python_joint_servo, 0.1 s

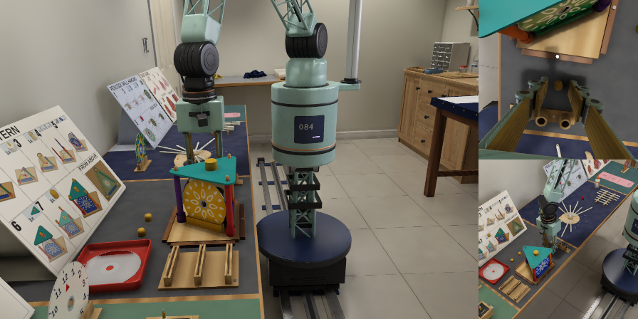R joints 32 48 111 0 22 -32, 645 -386 37, 0 0 -100, 0 -100 0, 44. Torso joints 162. Camera 1536 -278 429, -94 -1 -34, 0 100 -4
arm.servo_j([0.560, 0.831, 1.929, 0.001, 0.385, -0.561])
arm.gripper.move(0.044)
torso.move(0.162)

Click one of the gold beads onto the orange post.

arm.servo_j([0.560, 0.843, 1.932, 0.002, 0.368, -0.561])
